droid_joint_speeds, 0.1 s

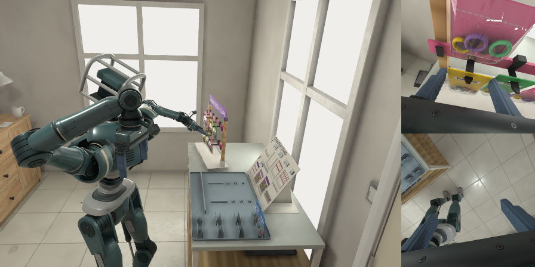R joints 166 57 -128 97 -50 115 -145, 333 -338 509, 1 0 -100, 0 -100 0, 110. L joints 91 120 -119 62 -15 26 -76, 177 843 149, 70 43 -57, 53 -85 0, 74. Torso joints 489. Base. Camera 753 -998 933, -28 88 -38, 95 32 3

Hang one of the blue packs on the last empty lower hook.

[0.00, 0.00, 0.00, 0.00, 0.00, 0.00, 0.00, 0.00, 0.00, 0.00, 0.00, 0.00, 0.00, 0.00, 0.00, 0.33, 0.000, 0.000, 0.000, 0.00]
